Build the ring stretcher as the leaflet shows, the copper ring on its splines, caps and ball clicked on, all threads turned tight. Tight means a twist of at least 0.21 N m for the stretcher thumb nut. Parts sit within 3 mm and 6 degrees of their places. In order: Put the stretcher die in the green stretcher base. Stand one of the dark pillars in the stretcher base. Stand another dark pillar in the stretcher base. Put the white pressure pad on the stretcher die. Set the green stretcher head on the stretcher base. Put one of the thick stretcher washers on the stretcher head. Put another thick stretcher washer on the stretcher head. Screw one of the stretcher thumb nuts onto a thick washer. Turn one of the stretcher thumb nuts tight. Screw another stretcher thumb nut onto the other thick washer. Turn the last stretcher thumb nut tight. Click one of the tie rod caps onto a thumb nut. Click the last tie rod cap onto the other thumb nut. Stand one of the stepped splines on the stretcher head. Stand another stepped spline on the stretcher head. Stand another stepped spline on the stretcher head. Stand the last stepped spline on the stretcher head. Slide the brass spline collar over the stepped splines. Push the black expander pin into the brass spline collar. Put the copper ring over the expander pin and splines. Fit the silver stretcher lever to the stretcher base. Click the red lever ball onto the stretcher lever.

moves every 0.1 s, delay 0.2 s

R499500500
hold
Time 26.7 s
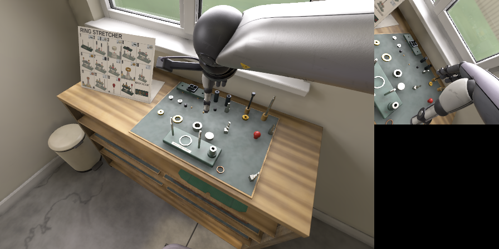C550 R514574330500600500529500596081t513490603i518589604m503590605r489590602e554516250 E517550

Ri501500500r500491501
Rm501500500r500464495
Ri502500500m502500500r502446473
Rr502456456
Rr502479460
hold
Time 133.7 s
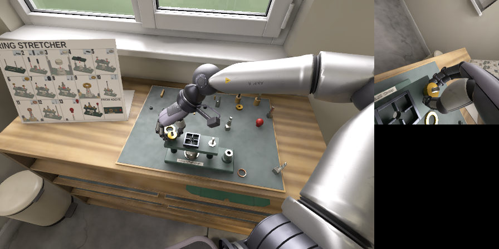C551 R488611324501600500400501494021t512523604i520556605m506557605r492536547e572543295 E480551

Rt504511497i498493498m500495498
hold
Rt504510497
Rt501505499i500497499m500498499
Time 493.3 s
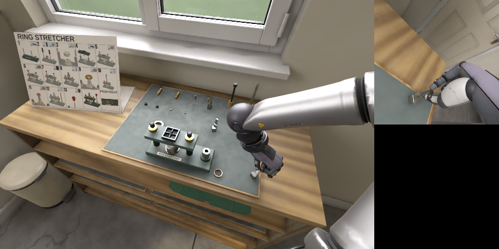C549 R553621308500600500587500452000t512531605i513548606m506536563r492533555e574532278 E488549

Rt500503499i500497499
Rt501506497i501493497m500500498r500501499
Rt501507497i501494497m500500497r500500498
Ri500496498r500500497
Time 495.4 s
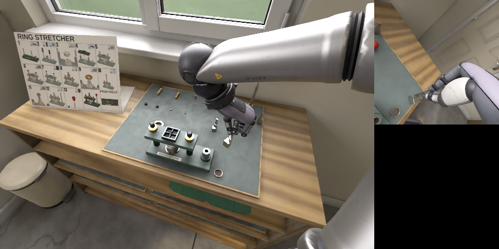C549 R524587319500600500599500486000t512531605i514544606m506536557r492535550e555521276 E488549

R441489519500479500500
R441493519500479500500
R441500519500479501500
R443506518500480501500t502508497i500498498m500501499r500501499
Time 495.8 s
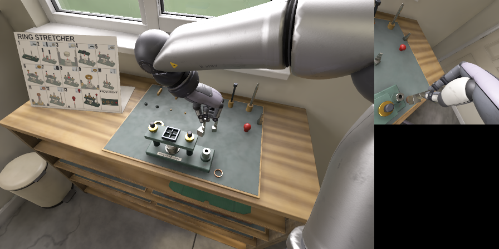C549 R508583324501600500600499505000t512531605i514544606m506536557r492535550e545521279 E488549

R450513516500483501500
R459519513501486501500
R471522508501490501500
R482522505501493500500
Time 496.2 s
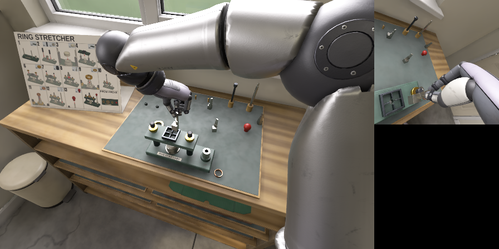C549 R491585330500600499597500525000t512531605i514544606m506537556r492536550e532524285 E488549

R491516502
hold
hold
hold
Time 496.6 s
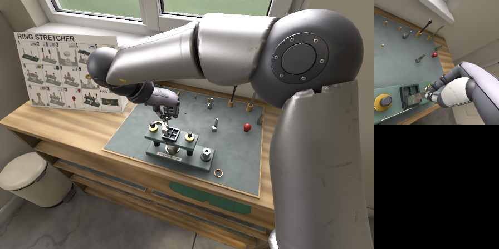C549 R486592332500600500594500533000t513531605i514544606m506537556r492536549e526527288 E488549

R500500499
hold
hold
hold
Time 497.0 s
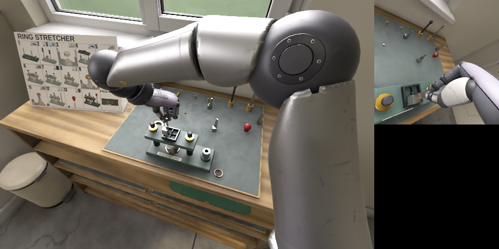C549 R485592332500600500594500533000t513531605i514544606m506537556r492536549e526527288 E488549

R499499499
R499499499501499499500
R499499499501498498500
R499500498501497498500
R500500498501497498500
R500501499501497498500
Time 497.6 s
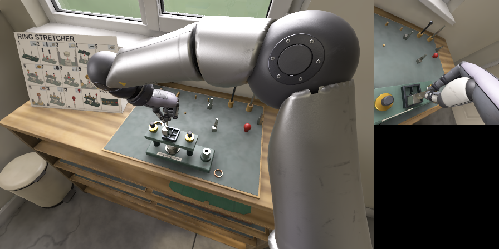C549 R485592332501600501594498534000t513531605i514544606m506537556r492536549e525527288 E488549

R500501499
R499502499
R499503499
R500505499
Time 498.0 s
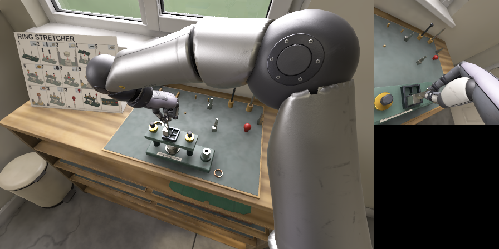C549 R485593332503600502593496537000t513531605i514544606m506537556r492536549e525527287 E488549

R500506499
R500506500
hold
hold
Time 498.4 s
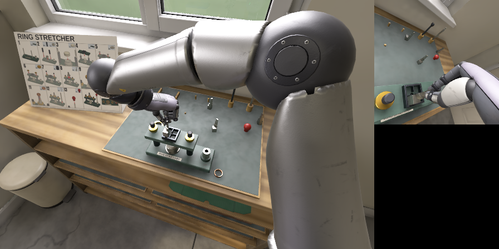C549 R485595332503600502593496537000t513531605i514544606m506537556r492536549e525528288 E488549

hold
R500500499
hold
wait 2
R499502499501499499500t501506498i500498499
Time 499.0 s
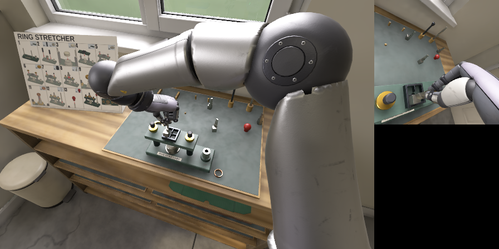C549 R485596332503600502593496537000t513532605i514544606m506537556r492536549e525528288 E488549

R499505499t500502500i500499500
R499506499t500499500i500501500
R500505499501499500500t500498500i499503501
R500502499t500497499i499504500
R500498499t500496500i499505501
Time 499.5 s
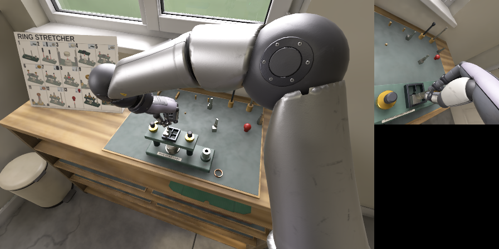C549 R485597332504600503593495538000t512530605i514544606m506537556r492536549e524528288 E488549

R500488499t500495500i499509500m500499503r500499503
R500479499t500498500i499508500m500499504r500499504
R501477500i500505499m500500505r500499504
R503481502m500500502r500499503
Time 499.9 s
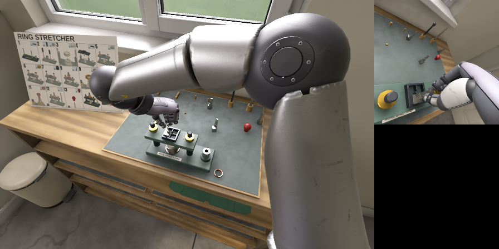C549 R485597332504600503592495538004t512526605i513548607m506537556r492535550e524528288 E488549

R510492506500498500500t500501500m500500502r500499502e508496497
R518502512499496500500e514498500
R530513519499494500500i500499500m500500502r500500501
R541521526499492501500
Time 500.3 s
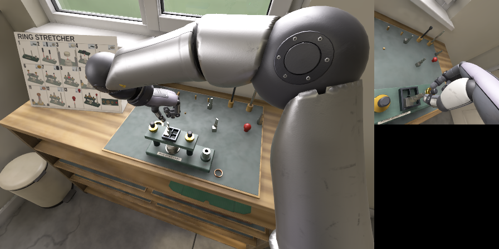C549 R487591332504600503592495538006t512526605i513553606m506537561r492534554e526526287 E488549

R549528531499490501500
R553532533499489502500
R555535534499489501500
R555536534499489501500
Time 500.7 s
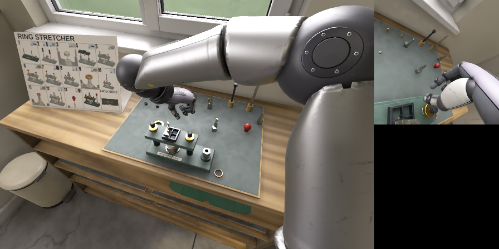C549 R498596340503600502589496546005t512526605i513552606m506537562r492534555e535527289 E488549

R553535533499489501500
R549533530499490501500
R540529525499492501500
R530523518499494501500
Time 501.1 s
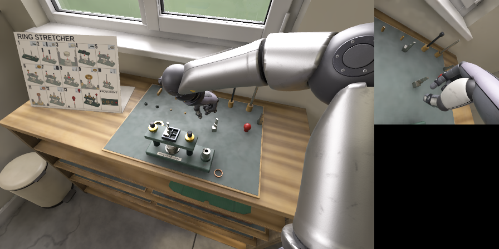C549 R515607351501600501583498556005t512526605i513552606m506537562r492534555e548532292 E488549

R518515511500496500500
hold
hold
hold
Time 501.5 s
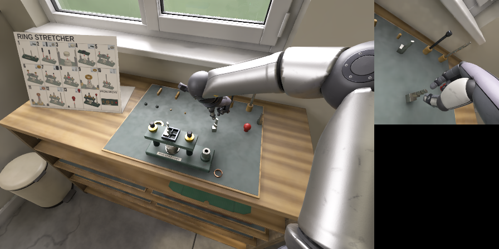C549 R526615357500600500578500562005t512526605i513552606m506537562r492534555e555537294 E488549

hold
R500504499
R500508499500499500500
R500511499
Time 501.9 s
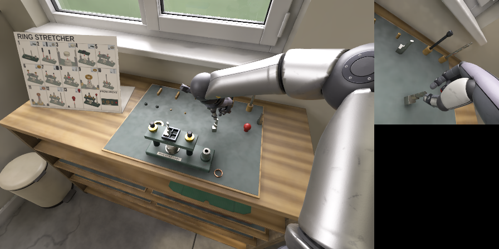C549 R527616358500600500578500563005t512526605i513552606m506537562r492534555e555537295 E488549

R499512499
hold
R499504500
hold
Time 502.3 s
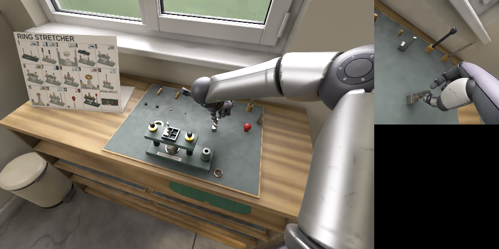C549 R527620358500600500577500563005t512526605i513552606m506537562r492534555e555538295 E488549

hold
hold
R499500499t500505500i500495500
R499501499i500494500
Rt500506500i500494500
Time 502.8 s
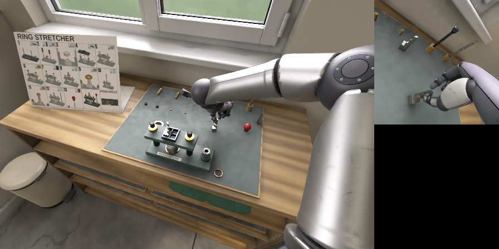C549 R527621358500600500577500563005t512526605i513552606m506537562r492534555e555539296 E488549

Rt500505500i501493499
Rt501505500i501495499
Rt501503499
Rt501507497i501494497m500500498r500500498
